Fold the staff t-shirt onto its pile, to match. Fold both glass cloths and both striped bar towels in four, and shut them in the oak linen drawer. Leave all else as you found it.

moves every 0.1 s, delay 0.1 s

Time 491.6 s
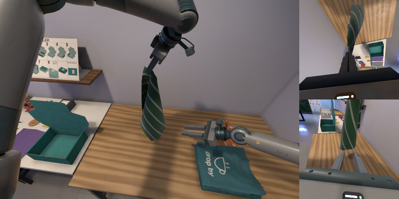C540 R549646354426550545552499585037e653586263 L499564381463583541459525412002e445489327 E508540

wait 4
L498499499500498499500
L498499499500496498500
L498499499500492496500
L498499499500488495500e505503502
L498499498499485494500
L499499498499484493500
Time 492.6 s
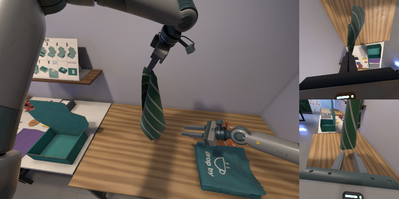C540 R549646354426550545552499585037e653586263 L499564381463585537470527408002e446489328 E508540

L499499498499483492500
L498499499500483492500
L498499499500483492500
L498499499500483492500e502504503
L498499499499482492500
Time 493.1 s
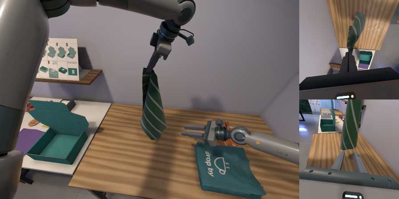C540 R549646354426550545552499585037e653586263 L499564381465590526498527404002e445491329 E508540

L499499498499482492500
L498500498499483492500
L498500499500483492500
L498499499499483492500
L498499499499483492500
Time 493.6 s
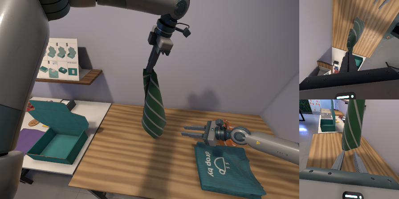C540 R549646354426550545552499585037e653586263 L499564381470594516527525407002e443492330 E508540

L499499498500483493500e498502502
L499499498501483493500
L499498498501482493500
L498498499502482493500
L497499499502482493500
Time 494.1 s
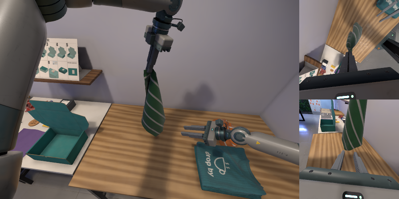C540 R549647354426550545552499585037e653586263 L499565381477597509553520418002e441493330 E508540

L497499499502482494500
L497499499501482494500e496500499
L498499499502483494500
L498499499502483493500
L498499498502483493500
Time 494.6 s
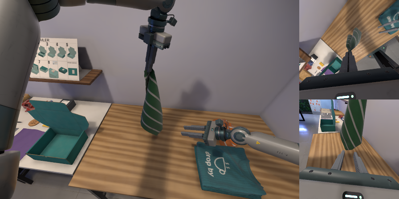C540 R549646354426550545552499585037e653586263 L499564381484599507575516436002e437492329 E508540

L497499498502482493500
L497499498502482494500
L497499499502482494500
L497499499501482494500e493498498
L498499499501483493500
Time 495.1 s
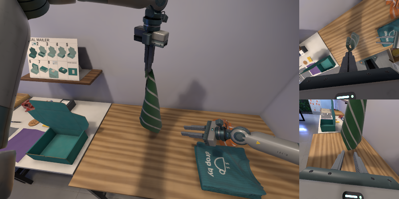C540 R549646354426550545552499585037e653586263 L498564381492600506591510459002e432491329 E508540

L498499499502483493500
L497499499502482494500
L497499499502482494500
L497499498502482495500
L498499498502482495500e497496496
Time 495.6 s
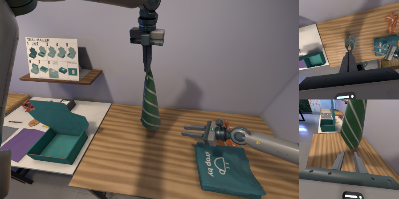C540 R549647354426550545552499585037e653586263 L498565381500600508599501486002e427489327 E508540

L498498499501482495500
L498499499501482495500e496501500
L497499499501482496500e493505503
L497499499502481496500
L497499499502481496500
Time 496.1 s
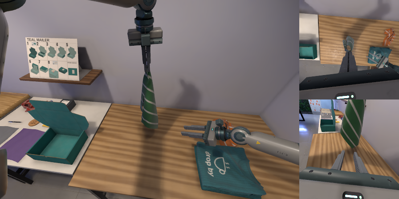C540 R549646354426550545552499585037e653586263 L497564382504599510599495513002e424488326 E508540

L497499499502482496500
L498499498501482496500
L498499498501482495500
L498499498501482495500e495501500
L497499499502482496500e493505502
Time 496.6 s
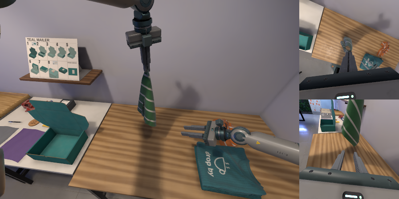C540 R549646354426550545552499585037e653586263 L497564382507599514591488540002e422486324 E508540

L497499499502483496500
L497499499501484496500
L498498499501487497500
L499499498501491498500
L499499498501495499500
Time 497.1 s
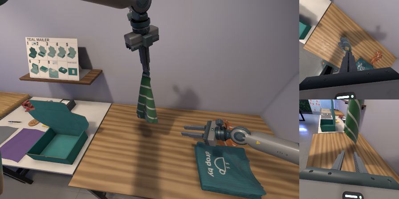C540 R549646354426550545552499585037e653586263 L497564382508598518578482561002e420486323 E508540

hold
hold
hold
hold
hold
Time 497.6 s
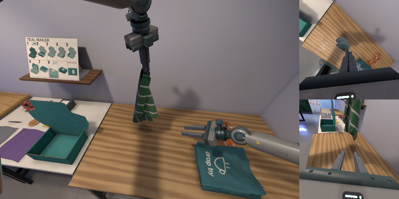C540 R549646354426550545552499585037e653586263 L497564382508598519576482563002e420486323 E508540

hold
hold
hold
hold
hold
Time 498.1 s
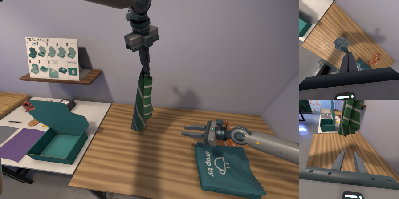C540 R549646354426550545552499585037e653586263 L497564382508598519576482563002e420486323 E508540

hold
hold
hold
hold
hold
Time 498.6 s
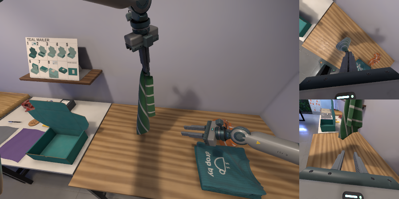C540 R549646354426550545552499585037e653586263 L497564382508598519576482563002e420486323 E508540

hold
hold
hold
hold
hold
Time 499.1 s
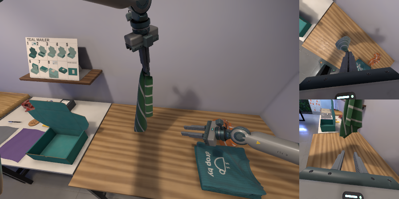C540 R549646354426550545552499585037e653586263 L497564382508598519576482563002e420486323 E508540

hold
hold
hold
hold
hold
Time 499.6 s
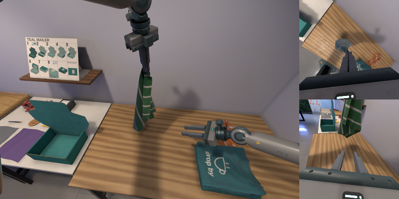C540 R549646354426550545552499585037e653586263 L497564382508598519576482563002e420486323 E508540

hold
hold
hold
hold
hold
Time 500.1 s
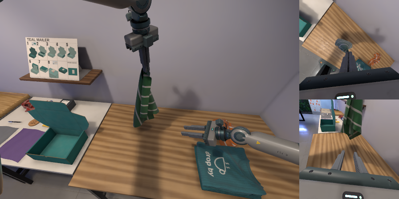C540 R549646354426550545552499585037e653586263 L497564382508598519576482563002e420486323 E508540

hold
hold
hold
hold
hold
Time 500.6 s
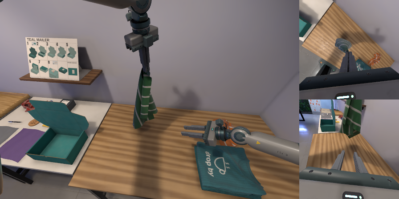C540 R549646354426550545552499585037e653586263 L497564382508598519576482563002e420486323 E508540

hold
hold
hold
hold
hold
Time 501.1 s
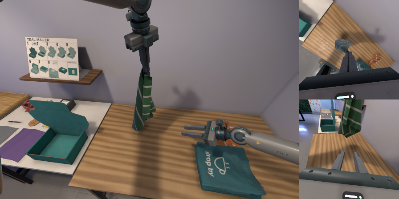C540 R549646354426550545552499585037e653586263 L497564382508598519576482563002e420486323 E508540

hold
hold
hold
hold
hold
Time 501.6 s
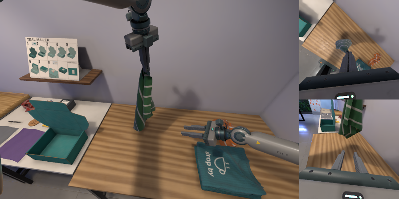C540 R549646354426550545552499585037e653586263 L497564382508598519576482563002e420486323 E508540

hold
hold
hold
hold
hold
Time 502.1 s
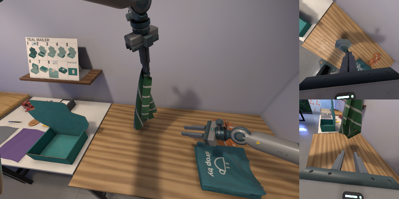C540 R549646354426550545552499585037e653586263 L497564382508598519576482563002e420486323 E508540

hold
hold
hold
hold
hold
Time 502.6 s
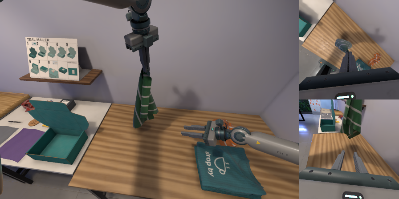C540 R549646354426550545552499585037e653586263 L497564382508598519576482563002e420486323 E508540

hold
hold
hold
hold
hold
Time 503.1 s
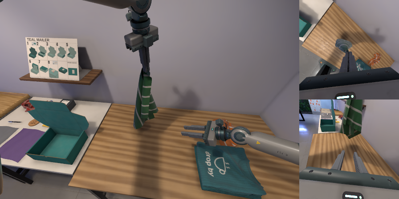C540 R549646354426550545552499585037e653586263 L497564382508598519576482563002e420486323 E508540

hold
hold
hold
hold
hold
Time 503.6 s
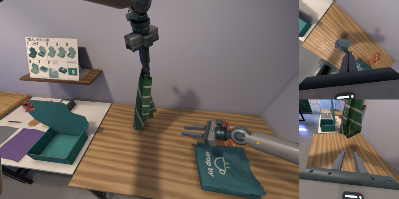C540 R549646354426550545552499585037e653586263 L497564382508598519576482563002e420486323 E508540

hold
hold
hold
hold
hold
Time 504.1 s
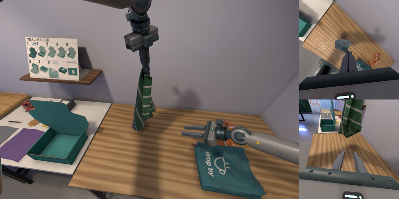C540 R549646354426550545552499585037e653586263 L497564382508598519576482563002e420486323 E508540

hold
hold
hold
hold
hold
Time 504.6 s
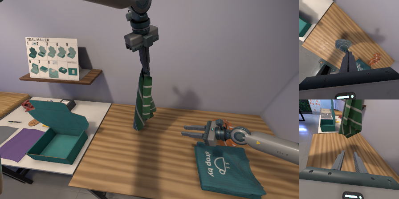C540 R549646354426550545552499585037e653586263 L497564382508598519576482563002e420486323 E508540

hold
hold
hold
hold
hold
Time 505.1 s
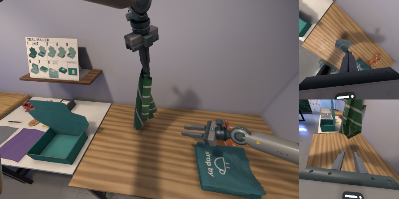C540 R549646354426550545552499585037e653586263 L497564382508598519576482563002e420486323 E508540

hold
hold
hold
hold
hold
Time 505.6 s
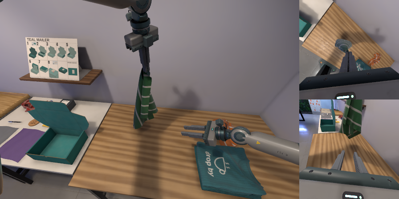C540 R549646354426550545552499585037e653586263 L497564382508598519576482563002e420486323 E508540

hold
hold
hold
hold
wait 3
R498499501500499501500 L498499499500501500500
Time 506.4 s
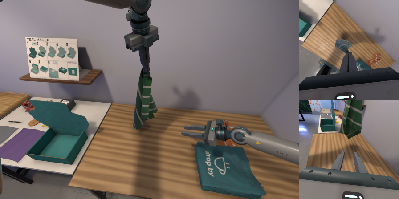C540 R549646354426550545552499585037e653586263 L497564382508598519576482563002e420486323 E508540

R498499503501499502500 L498499499500503500500
R497500506501498503500 L498499499500506500500
R496501508502496504500 L498499499500509500500
R494501511503495505500 L499499499500511500500
R493500512504495506500 L499499499500513499500
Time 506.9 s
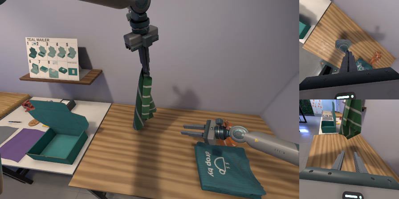C540 R549647357423546543549500587037e651593263 L497564382510598518581482556002e418487324 E508540

R492500512504495507500 L499500498499513499500
R491500512503495507497 L498500498499514500500
R489500512503494507500 L498499498500514500500e497507505
R488500512504495507500 L498499499500514500500
R488500512504495506500 L499499499500513500500
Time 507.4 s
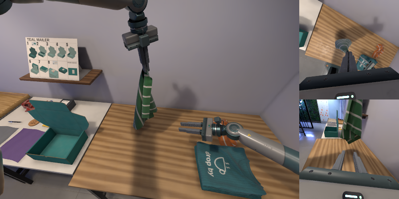C540 R546647363415536538541500591034e644605265 L497564382513598514591482538002e416490325 E508540

R487500511503496506500 L499499498500513500500
R486500511502496505500 L499499498500513500500
R484501511502497505500 L498499499500514499500
R481500511502497505500 L498499499500514499500
R479500511502497505500 L498499499500514500500
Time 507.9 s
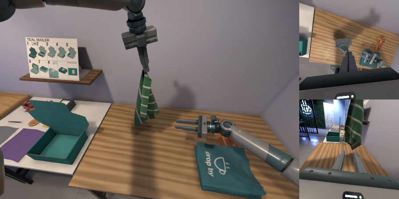C540 R540648368410526534535500594034e635614270 L497564382517598511596482519002e413494328 E508540

R477500511502497505500e477512519 L499499498500513500500
R476500511502497505500e476511520 L500499498500513500500
R476500510502497504500e476511519 L500499499500513500500
R477500509501497504500 L499499499500512500500
R481500507501497503500 L499499498500509500500
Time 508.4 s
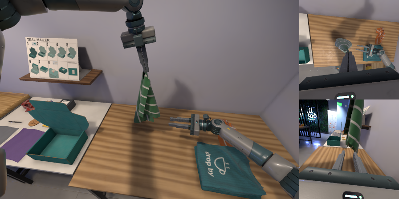C540 R530649373406518530530499595034e626619277 L497564382518598507598482499002e413498329 E508540

R486500504 L499499498500507500500
R492499502501499501500 L499499498
hold
hold
hold
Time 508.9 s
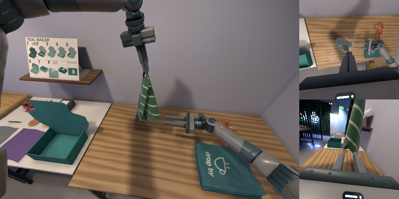C540 R526649375405515528528499596034e622621279 L497564381519598506598482491002e413499330 E508540

R499499499
hold
hold
hold
hold
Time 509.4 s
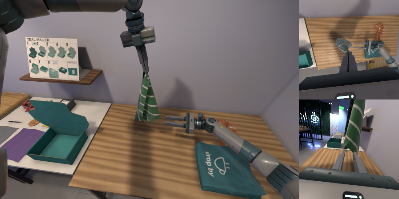C540 R526649375405516528528499596034e622621279 L497564381519598506598482491002e413499330 E508540

hold
hold
hold
hold
hold
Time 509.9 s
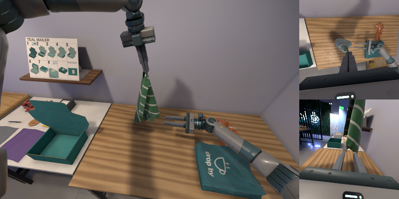C540 R526649375405516528528499596034e622621279 L497564381519598506598482491002e413499330 E508540

hold
hold
hold
hold
hold
R497499498500501500497
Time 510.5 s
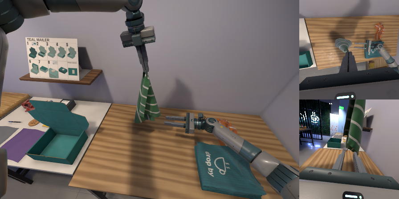C540 R526649375405516528528499596034e622621279 L497564381519598506598482491002e413499330 E508540

R494499498500502500496
R489499497500502501500
R485499497500503501500
R482500497500504501500
R480500498501504501500
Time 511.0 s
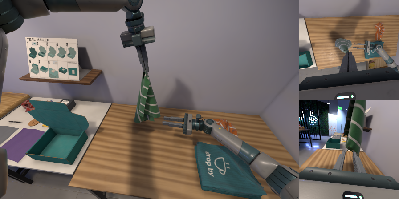C540 R521649375406515531532500595030e621623278 L497564381519598506598482491002e413499330 E508540

R480501499501503501500
R480501501
R481502502500501500500
R481501504
R481502504
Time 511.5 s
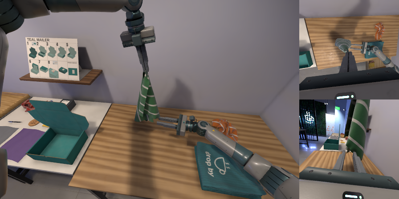C540 R512650376407514534534499594030e617625280 L497564382519598506598482491002e413499330 E508540

R481501505
R482502506
R484502506
R487501505
R490500503
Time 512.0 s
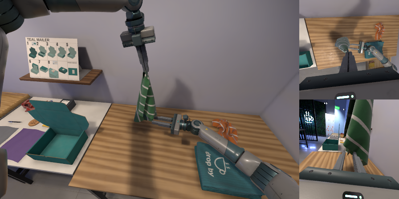C540 R505651379407514534534499594030e611627284 L497564381519598506598482491002e413499330 E508540

R495499502
hold
hold
hold
hold
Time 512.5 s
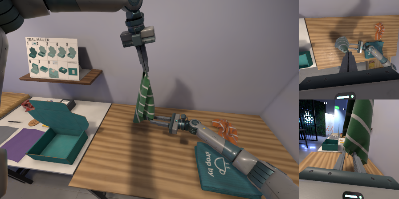C540 R504651380407514534534499594030e610627285 L497564381519598506598482491002e413499330 E508540

hold
R501499499
hold
hold
R501499498
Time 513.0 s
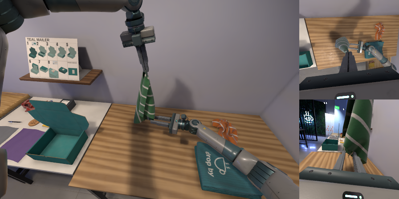C540 R504651380407514534534499594030e610627284 L497564381519598506598482491002e413499330 E508540

hold
hold
hold
hold
hold
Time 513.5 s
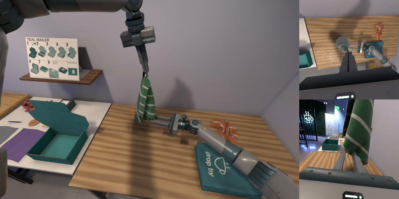C540 R504651380407514534534499594030e610627284 L497564381519598506598482491002e413499330 E508540

hold
hold
hold
hold
R504499497
R510498495 L500499498500499500500
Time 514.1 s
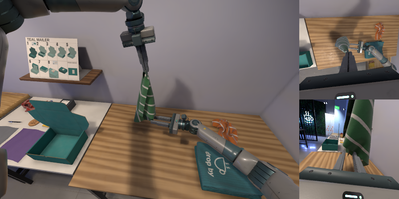C540 R504651380407514534534499594030e610627284 L497564381519598506598482491002e413499330 E508540

R519497493 L500499498500498500500
R526496491 L500499498500497500500
R529495489 L500499499500496500500e503498499
R527494488 L500499499501496500500
R522494489500500500500 L500499498501494500500
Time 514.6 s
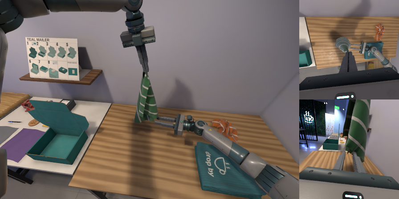C540 R514650376407514534535499594030e618625279 L497564381519598506598482495002e413497329 E508540

R517494490 L500499498500492500500
R513493491500500499500 L499499498500490500500
R511493492 L499499499500488500500
R509492492500500499500 L499499499501487500500
R508492492499500499500 L499499499501487500500
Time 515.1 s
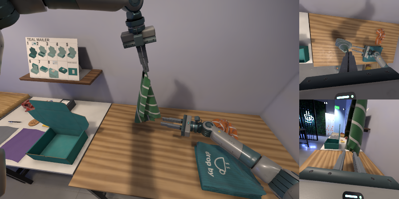C540 R521648373407515535535499594030e624623275 L497564381517598509598482509002e413495328 E508540

R506492492 L499499498500487500500
R504491493500500499500e510490501 L499499498500487500500e507493497
R502491493500500499500e508490502 L499499499500487500500
R501490494500500499500e507490502 L500499499500487500500
R499490494e505493502 L500498499500487500500
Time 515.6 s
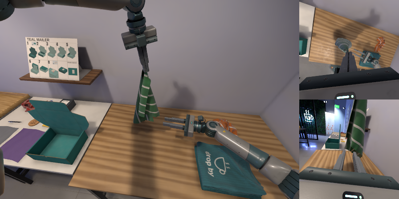C540 R523644370408516535535499594030e629619274 L497564382515598513594482529002e415491326 E508540

R498489495e504494502 L499498498501487500500
R496487495e503495503 L499499498501487500500
R495486495e503494503 L499499498500486500500
R493486495e502494505 L499499498500486500500
R492485496e502493506 L499498499500487500500
